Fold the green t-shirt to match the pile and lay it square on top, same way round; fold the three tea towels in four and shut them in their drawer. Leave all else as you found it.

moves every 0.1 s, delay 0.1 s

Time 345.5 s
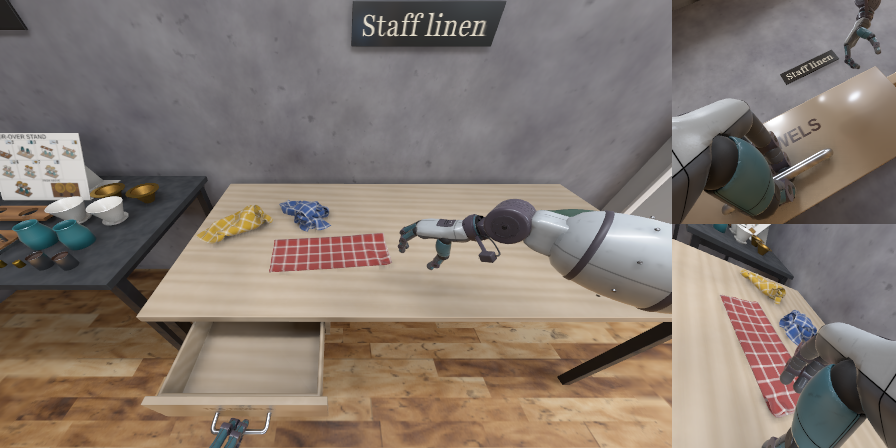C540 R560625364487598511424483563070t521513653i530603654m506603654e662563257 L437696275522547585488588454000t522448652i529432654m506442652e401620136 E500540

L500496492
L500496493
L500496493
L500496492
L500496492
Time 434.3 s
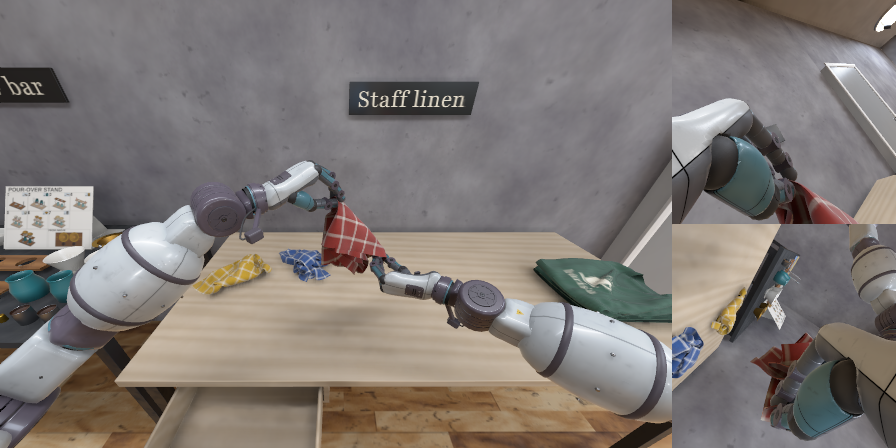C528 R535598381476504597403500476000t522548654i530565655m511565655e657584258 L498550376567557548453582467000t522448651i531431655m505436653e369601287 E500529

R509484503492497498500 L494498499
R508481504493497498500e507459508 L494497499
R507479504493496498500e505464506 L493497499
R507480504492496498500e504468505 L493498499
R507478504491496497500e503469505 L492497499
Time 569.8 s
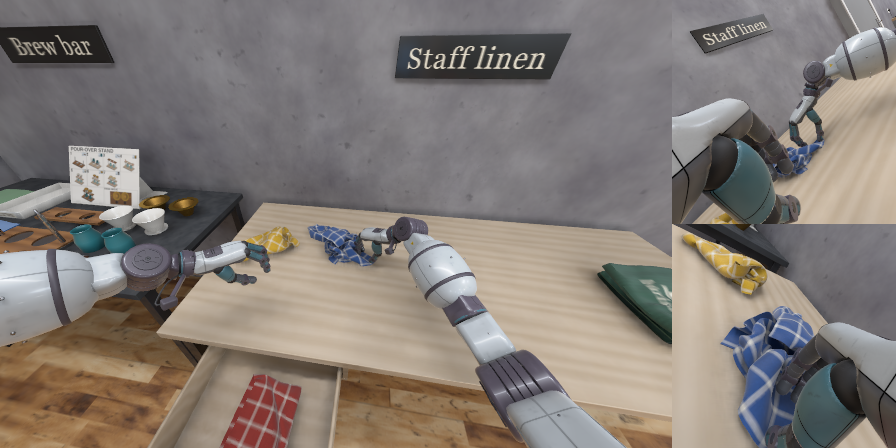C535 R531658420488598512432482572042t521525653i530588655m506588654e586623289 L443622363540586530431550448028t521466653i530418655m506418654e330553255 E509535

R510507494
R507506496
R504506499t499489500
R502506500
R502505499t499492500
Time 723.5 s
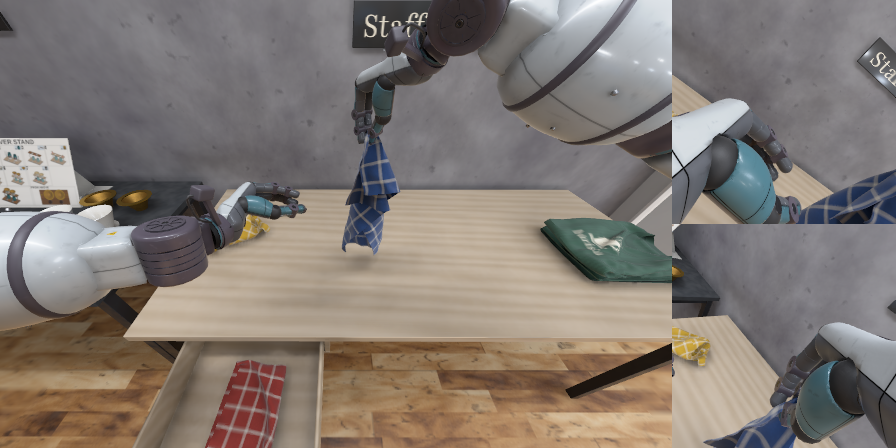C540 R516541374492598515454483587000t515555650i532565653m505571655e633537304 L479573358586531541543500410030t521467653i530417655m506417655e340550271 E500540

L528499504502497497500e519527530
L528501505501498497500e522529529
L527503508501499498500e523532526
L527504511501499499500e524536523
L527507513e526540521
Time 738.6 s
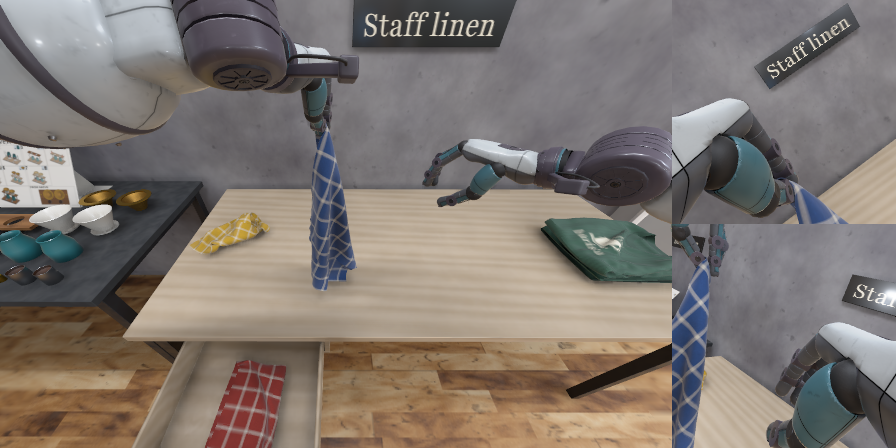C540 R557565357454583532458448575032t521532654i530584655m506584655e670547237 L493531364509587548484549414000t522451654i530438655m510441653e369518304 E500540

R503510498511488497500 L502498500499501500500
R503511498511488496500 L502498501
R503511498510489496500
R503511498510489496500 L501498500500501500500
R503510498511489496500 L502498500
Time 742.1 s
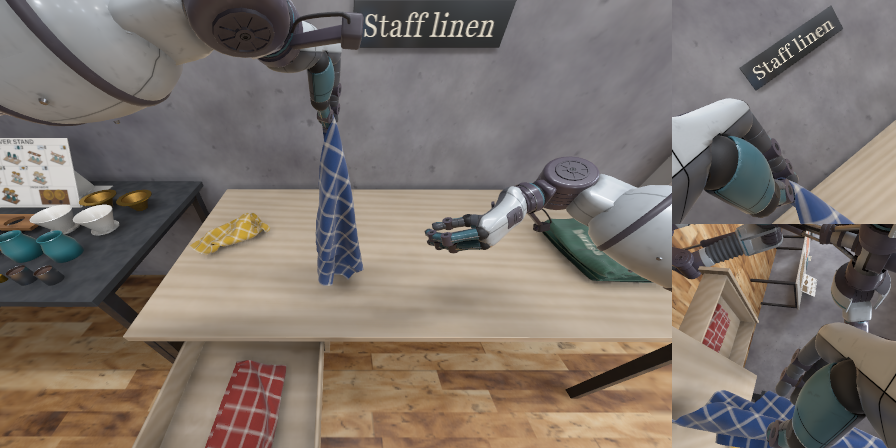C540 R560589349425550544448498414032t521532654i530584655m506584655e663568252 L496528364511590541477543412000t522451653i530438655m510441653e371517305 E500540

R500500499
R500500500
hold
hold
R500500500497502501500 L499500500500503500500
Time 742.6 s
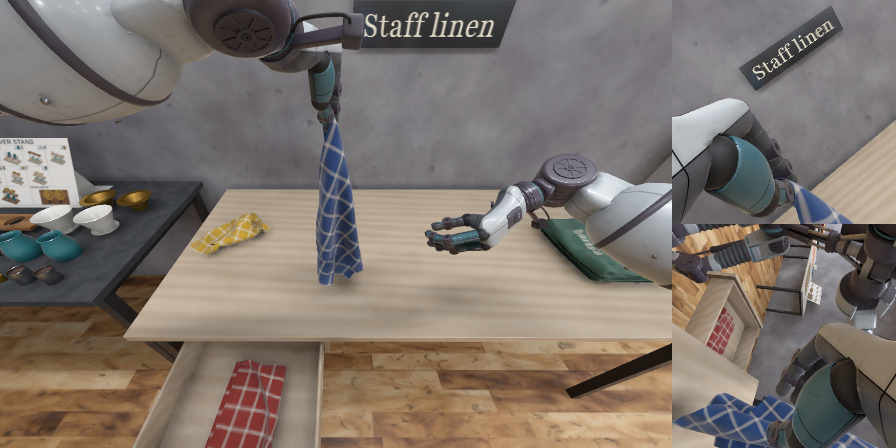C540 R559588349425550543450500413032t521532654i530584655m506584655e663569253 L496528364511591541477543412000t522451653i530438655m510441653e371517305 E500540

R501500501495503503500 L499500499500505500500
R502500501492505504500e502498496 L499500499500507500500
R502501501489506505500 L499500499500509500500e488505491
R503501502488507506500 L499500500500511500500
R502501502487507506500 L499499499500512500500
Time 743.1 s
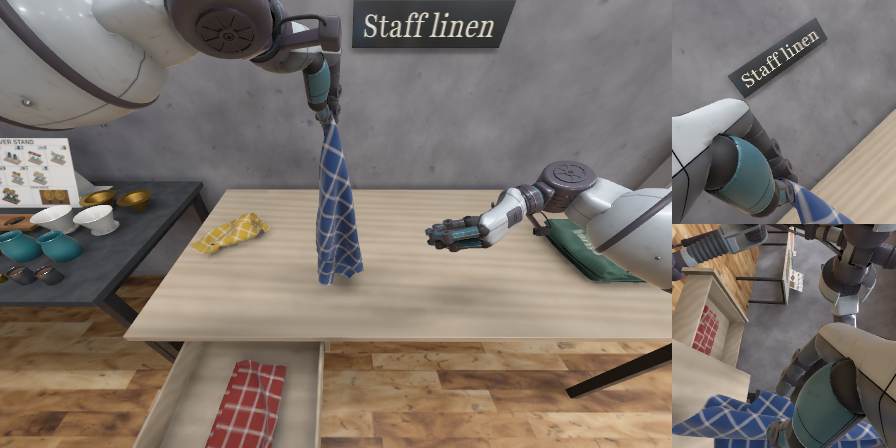C540 R560589350425551542443482420032t521532654i530584655m506584655e663569251 L496528364516590540465543417000t522451653i530438655m510441654e367520302 E500540

R502502502486508506500 L499501499499512499500
R502500502487508507500 L499500499499512499500
R502501502487508507500 L499500499500513500500
R502501502487508507500 L498500499500513500500
R501502502487508507500 L499500500500512499500
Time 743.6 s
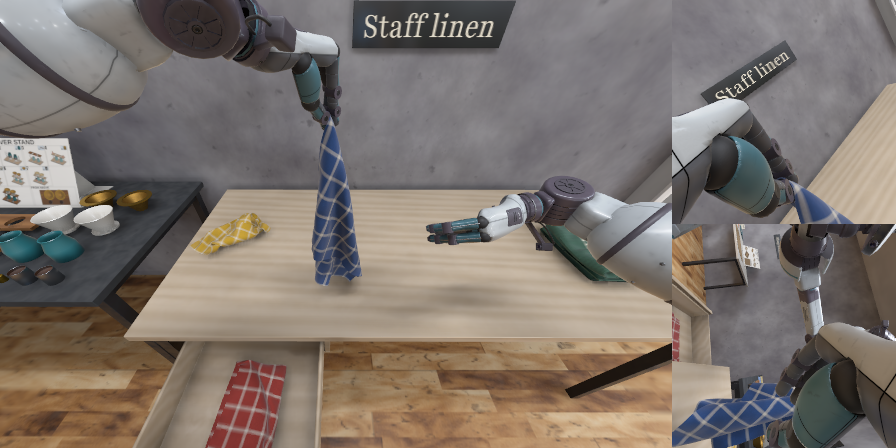C540 R561590351425553540436456437032t521532654i530584655m506584655e664570248 L496528363524591535447542427000t521451653i530438655m510441654e361524298 E500540

R501502502487508506500e501507493 L499500500500512499500e492504493
R501502502487508506500e500511492 L499500499499512500500
R501502501487508507500e499512491 L499500499499512500500
R501501501487508507500e499511490 L499499499500512499500
R500503501486507507500e499512490 L499500499500512499500
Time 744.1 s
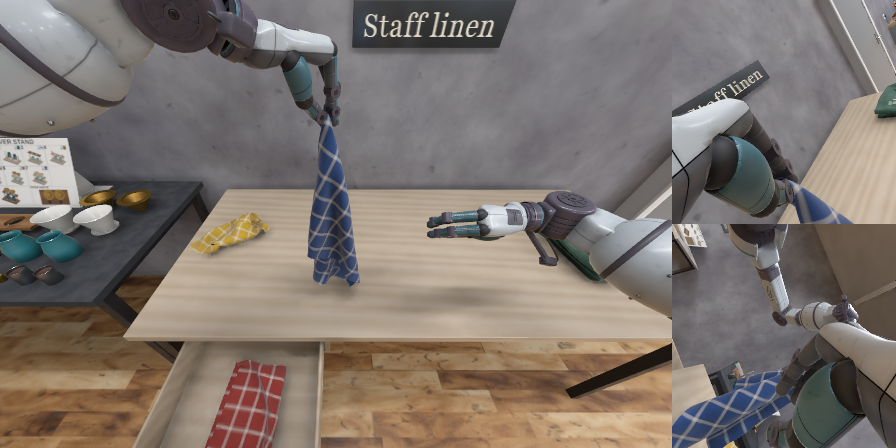C540 R562590351424553537435435460032t521532654i530584655m506584655e664574243 L496528362531591528432542440000t521451653i530438655m510441654e358527295 E500540

R500502502486507507500e499511491 L499500499499512500500
R500501502487508506500e499512489 L500500500499513500500
R500502501487507506500e498515489 L500501500499513500500
R500503501486507507500e497516490 L500500499500513500500
R500502502486507507500e497515490 L500499498500513500500
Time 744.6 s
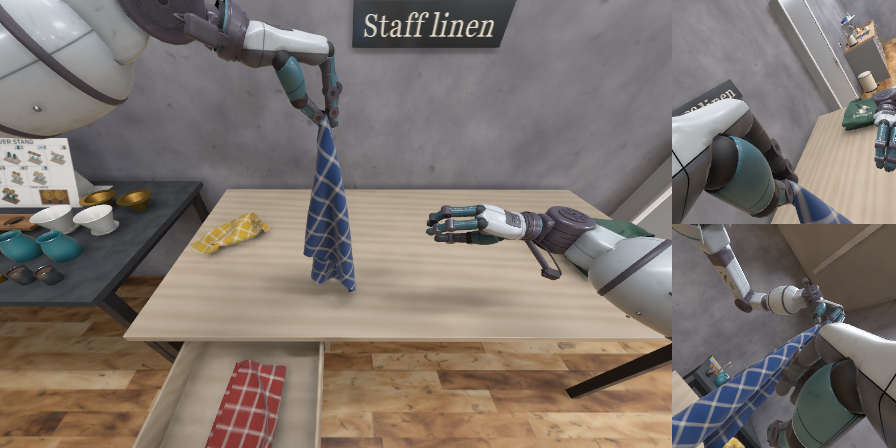C540 R562591352422553533440421488032t521532654i530584655m506584655e663581238 L496528361537591520420542457000t521451653i530439655m510441654e358531295 E500540

R499503502486506506500e496515491 L499500499499513500500
R499503502486506506500e496513491 L499500499499513499500
R499503502486507507500 L500501499500513499500
R498504502486507507500e498510491 L500501499500513500500
R498504502486506506500e497512491 L500500498499513501500
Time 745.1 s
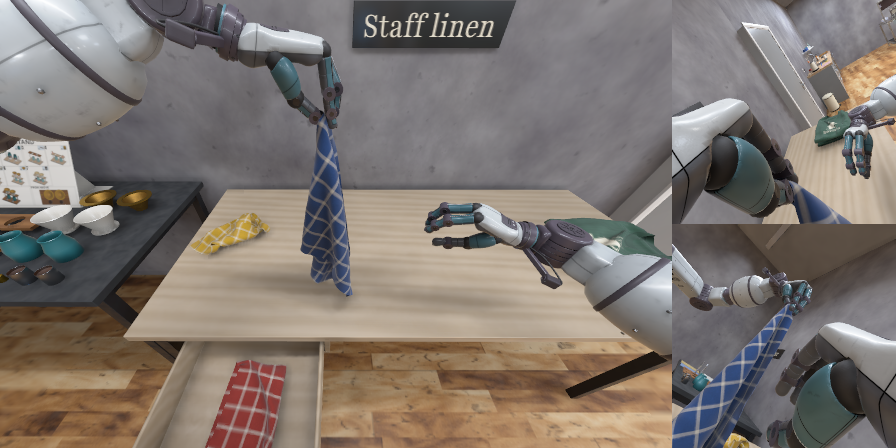C540 R562593353419552528451415517032t521532654i530584655m506584655e662587233 L496528360541590511412543477000t521451653i530439655m510440654e361537299 E500540

R498505502486506506500e497510491 L500500499499513500500
R498503502487507506500e499506491 L500499499500513500500
R498504502486507506500 L500501499500513500500
R498504502486507506500e498506491 L500500499499513500500
R498503502486507506500e497509490 L501499499499513500500
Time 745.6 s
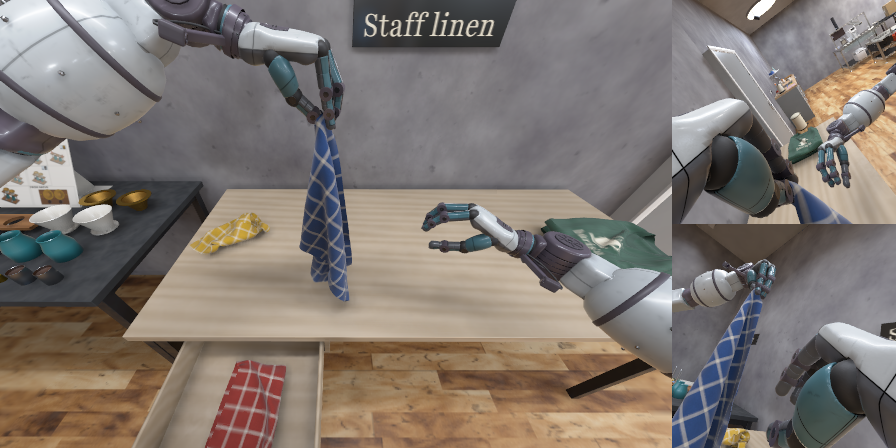C540 R560595354417550524464418545032t521532654i530584655m506584655e661590229 L496528359543590501410543499000t521451653i530439654m510440654e367541305 E500540

R498504501486506507500e497508491 L501501499500513501500
R498504501486506506500e499504493 L501501499500513501500
R498502502486506505500e501499494 L500498499500513501500
R498504501485505505500e503496496 L500502499499513501500
R498503502485505505500e504492498 L500500499500513501500
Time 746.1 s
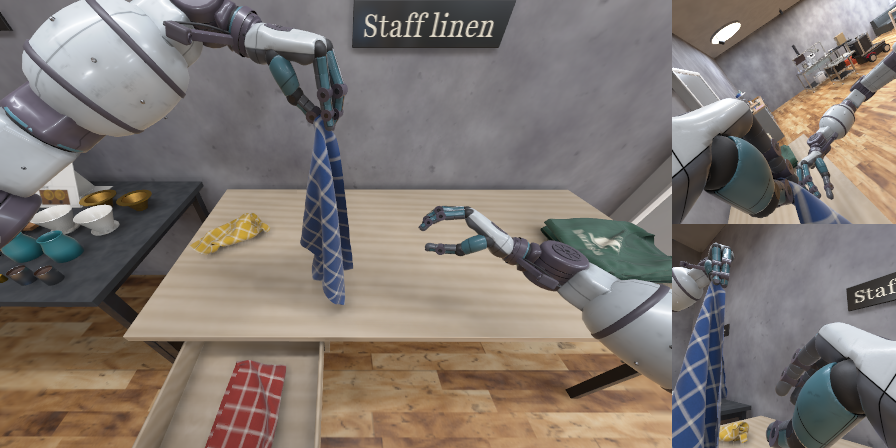C540 R559596354413546520479430569032t521532654i530584655m506584655e661591226 L496528357541591491412542520000t521451653i530439654m510440654e375544311 E500540

R498504502484505504500e505489499 L501500499500513502500
R497503502484505504500e505487501 L501499499500513502500
R498503502485505505500 L501500498500513501500
R498503502485505505500e506483503 L501500498501513501500
R497503502485505504500 L501501499500513501500
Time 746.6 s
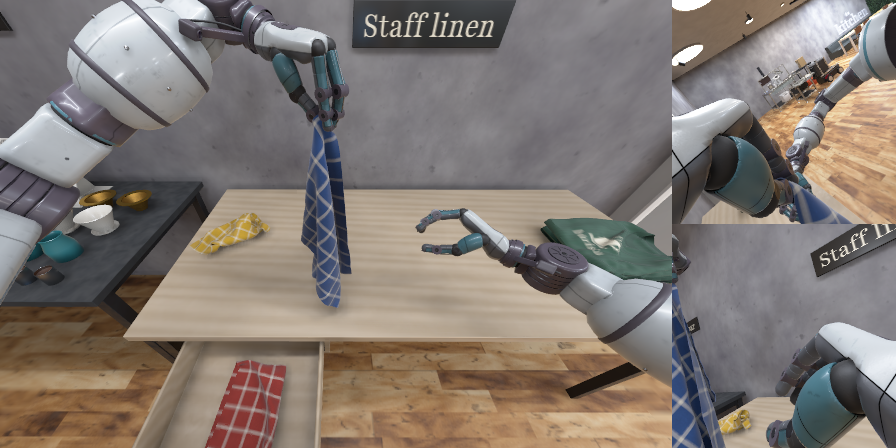C540 R558598355411543514491452587032t521532654i530584655m506584655e664584227 L496528356536591482418540541000t520451653i530439654m510440654e384544317 E500540

R497503502485505504500e507478506 L501500499500513501500
R498504502484505504500 L501500499500513502500
R498504501484505504500e507475507 L501499499501513502500
R498502501485505504500e506476507 L502499498500513501500
R497504501485505504500 L501500498500512501500
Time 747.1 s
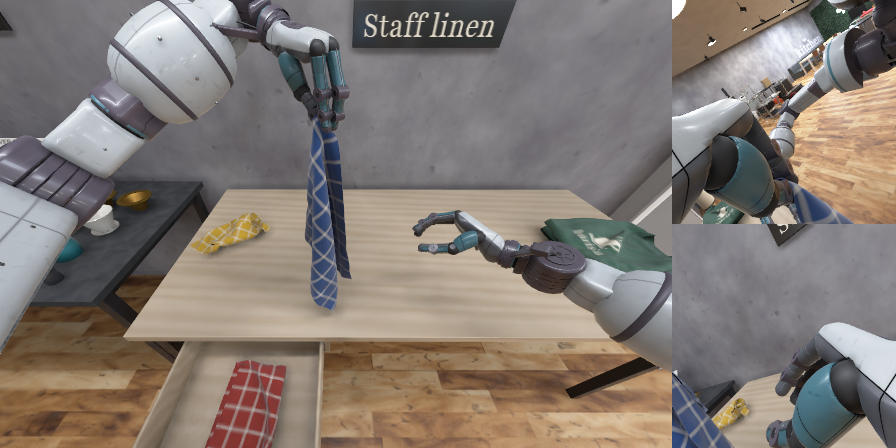C540 R556600356408538510502479598032t521532654i530584655m506584655e667572231 L496528355530592475430539560000t520451653i530439654m510440654e394543323 E500540

R498503502486504504500 L501500499501511501500
R499502502488504504500e503480508 L501500499501510501500
R499503501491503502500 L501500499500508501500
R499501500494502501500 L501499499500506501500
R500500500497501501500 Le503495501
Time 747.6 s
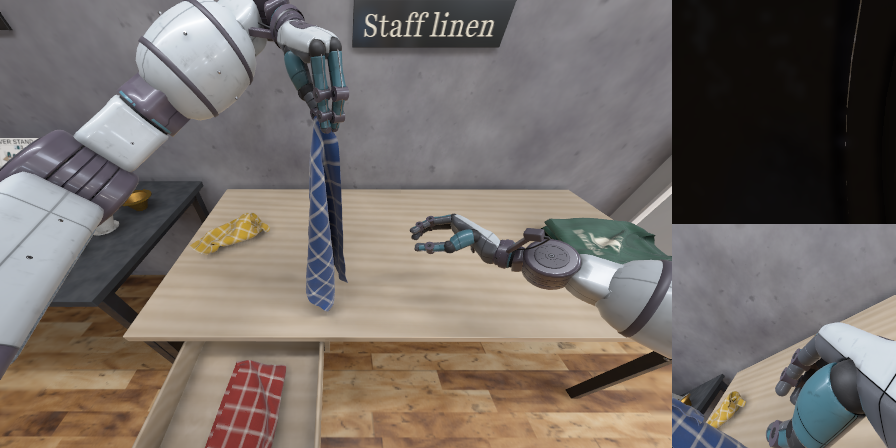C540 R554601357406534508508499600032t521532654i530584655m506584655e669562235 L496528354525593471440538571000t520451653i530439654m510440654e401542326 E500540

hold
hold
hold
hold
hold
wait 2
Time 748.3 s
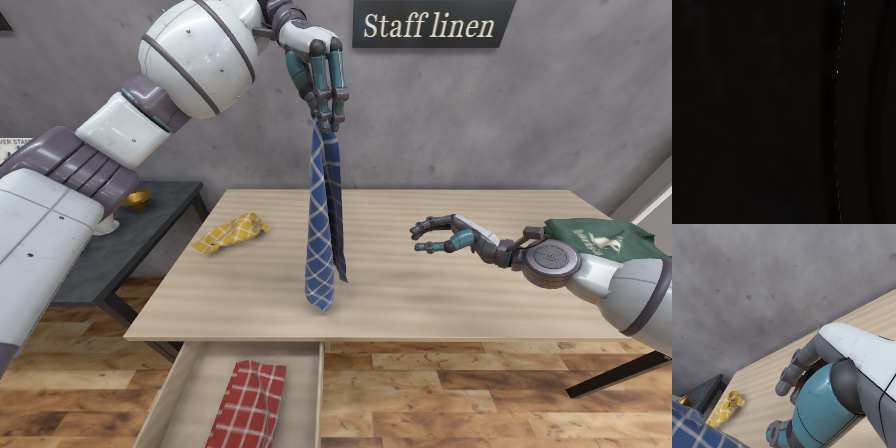C540 R555601357406534508509500600032t521532654i530584655m506584655e669562235 L496528355524593471441538571000t520451653i530439654m510440654e401542326 E500540

hold
hold
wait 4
R498496500 L500500499502500502500
R495492500 L500499499504499504500
R492487501 L501498499506499506500
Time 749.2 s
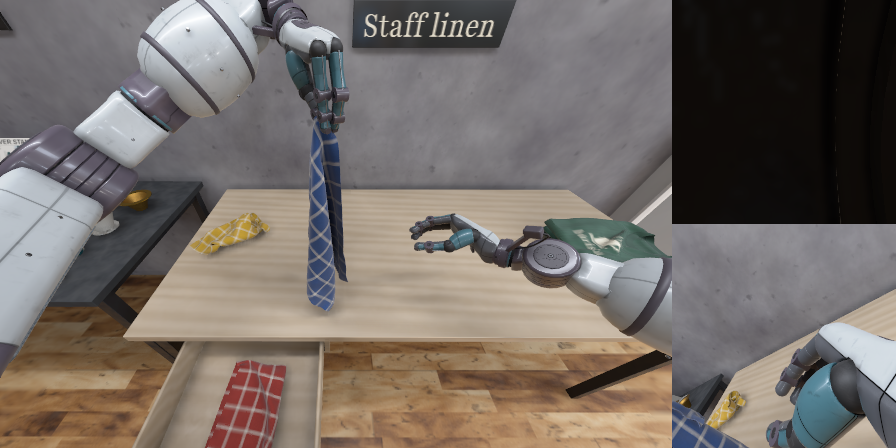C540 R554599357406534508509500600032t521532654i530584655m506584655e669560236 L496528354522594474439534572000t520451653i530439654m510440654e401540326 E500540

R489485501e500491508 L501498498507498507500
R488482502e500491508 L501498498509498508500
R487481501499500501500 L501499499510498509500
R486479502 L502498498510498509500
R486480502 L502499498510498509500
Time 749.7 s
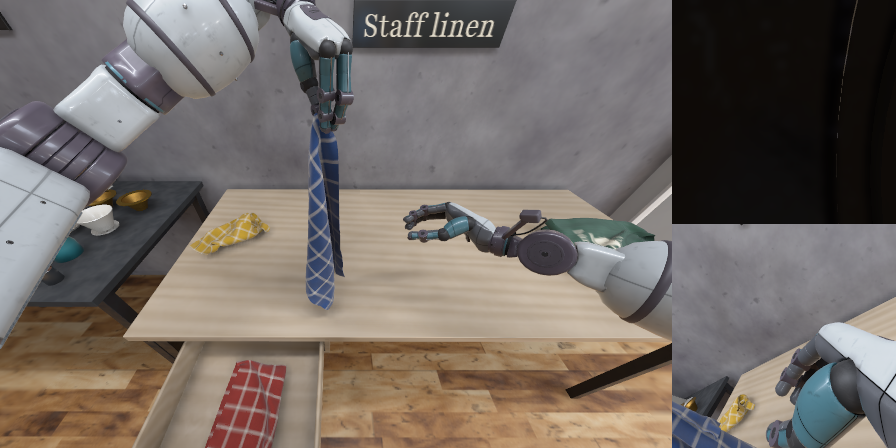C540 R547590358406533508508500600032t521532654i530584655m506584655e669556241 L496528354508599490433513573000t520451653i530439654m510440654e401532326 E500540

R486480502500501500500 L501498498510498510500
R486480502 L501498498510497510500
R486480502500500501500 L502499498510497509500e501481498
R486480501 L502499498509498509500
R487480502 L502498498509498509500e500473495
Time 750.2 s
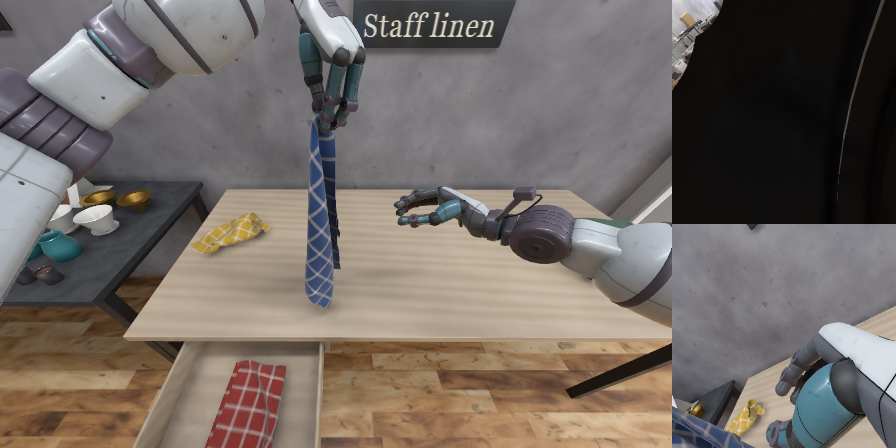C540 R539579358406532508508501600032t521532654i530584655m506584655e667557245 L496527354490599507429488570000t520451653i530439654m510440654e402523325 E500540

R487481502 L502499498510498509500e497469492
R487482501501500501500 L501499498509498508500
R489484501 L501500498508498507500
R492489501 L501501500506498505500
R494492501 L501499500504499503500e501491498
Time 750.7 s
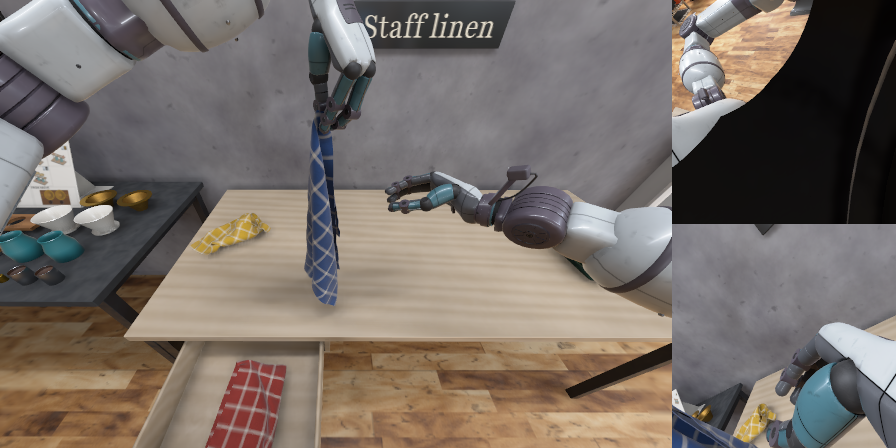C540 R533570359405531508508500600032t521532654i530584655m506584655e666559250 L496527354476595521430468564000t520451653i530439655m510440654e402513323 E500540

R497496501
L500499499501500501500
hold
hold
hold
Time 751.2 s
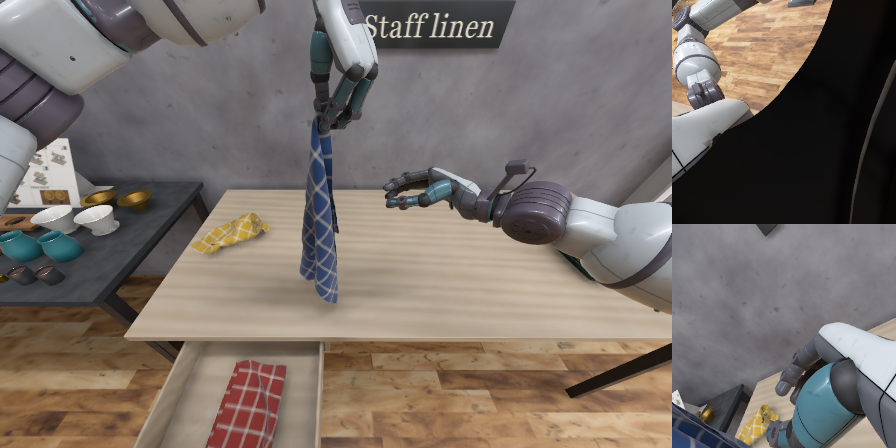C540 R532569360405531508508500600032t521532654i530584655m506584655e665560250 L496527354474594523430465563000t520451653i530439655m510440654e402511322 E500540

hold
hold
L500500500
hold
hold
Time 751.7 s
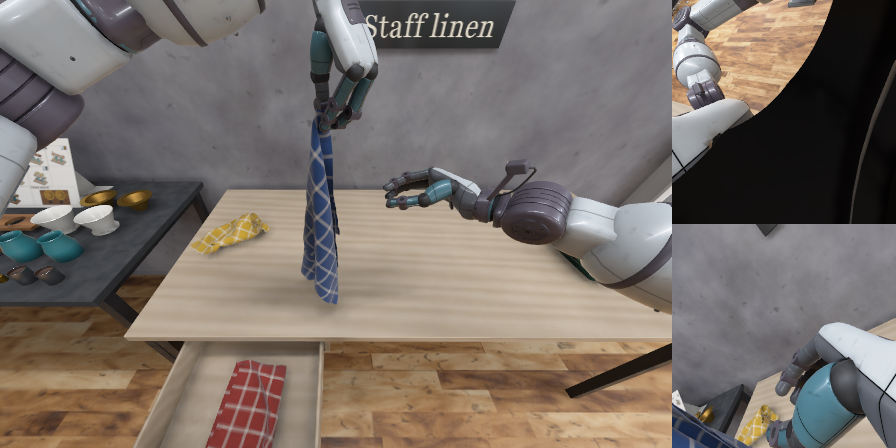C540 R532569360405531508508500600032t521532654i530584655m506584655e665560250 L496527354474594523430465563000t520451653i530439655m510440654e402511322 E500540

hold
hold
hold
hold
hold
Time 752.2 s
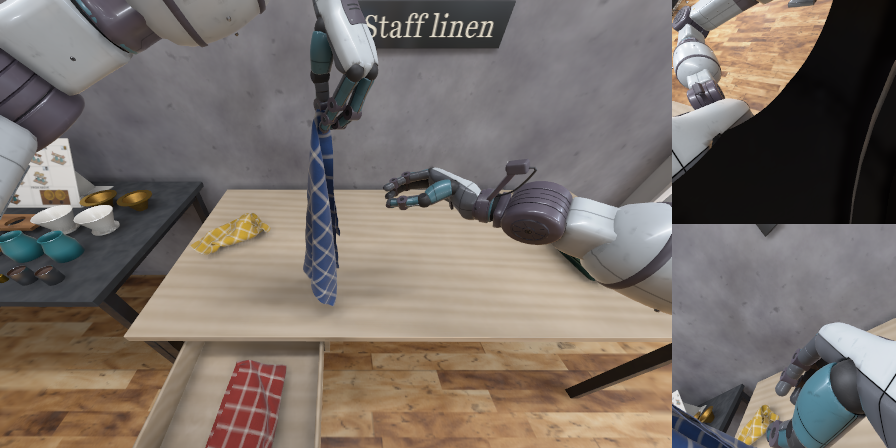C540 R532569360405531508508500600032t521532654i530584655m506584655e665560250 L496527354474594523430465563000t520451653i530439655m510440654e402511322 E500540

hold
hold
hold
hold
hold
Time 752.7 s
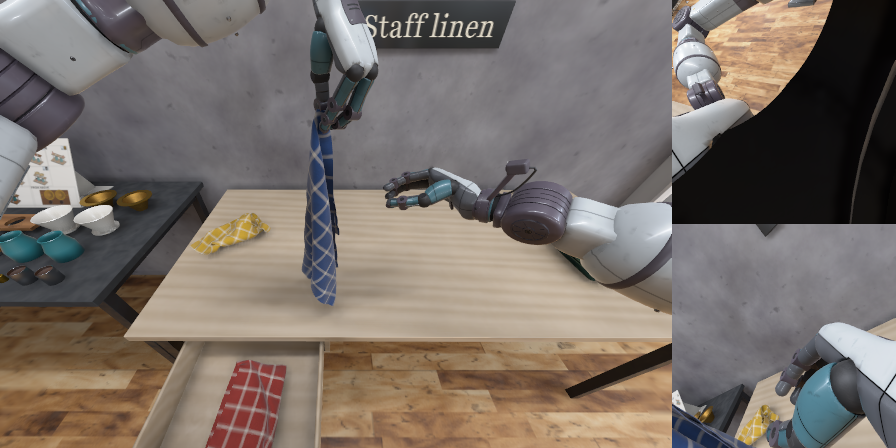C540 R532569360405531508508500600032t521532654i530584655m506584655e665560250 L496527354474594523430465563000t520451653i530439655m510440654e402511322 E500540

hold
hold
hold
hold
hold
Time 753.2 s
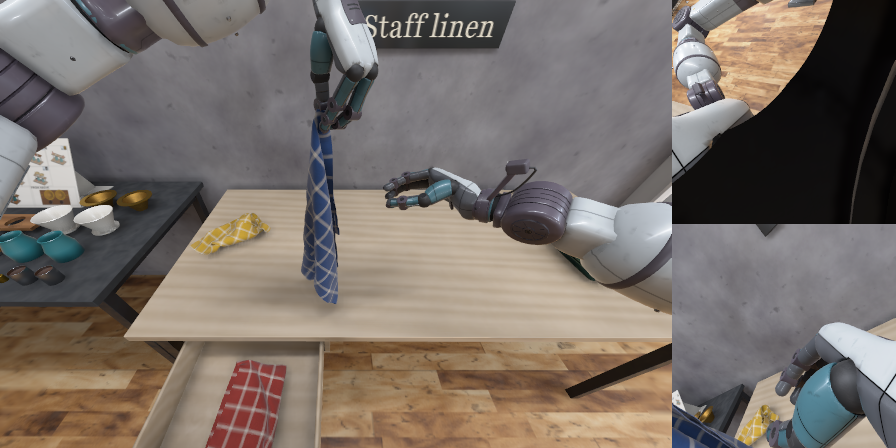C540 R532569360405531508508500600032t521532654i530584655m506584655e665560250 L496527354474594523430465563000t520451653i530439655m510440654e402511322 E500540

hold
R503506501 L501506504499499499500
R507513504 L501512507498498498500
R511521507 L501519512498498497500
R514525508 L502523516497498496500
R516528510 L503527519496497496500e499519504
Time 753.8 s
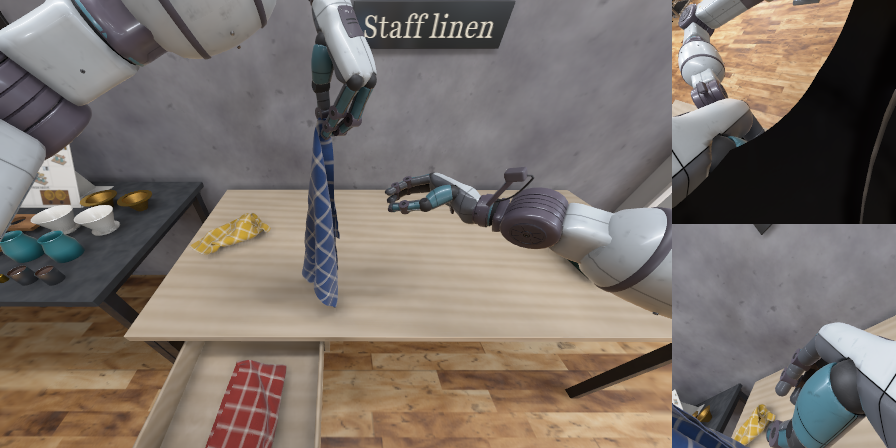C540 R536576362405531508508500600032t521532654i530584655m506584655e666560249 L497533358477595520428470562000t520451653i530439655m510440654e401518324 E500540

R515530511e501497501 L504528520496497496500e500517503
R513530513e499496505 L504527521497497495500e501518505
R512528514 L504526521497497495500e502519504
R510527512 L503525520497497496500e503519504
R509523511 L504522519498497496500e503515503
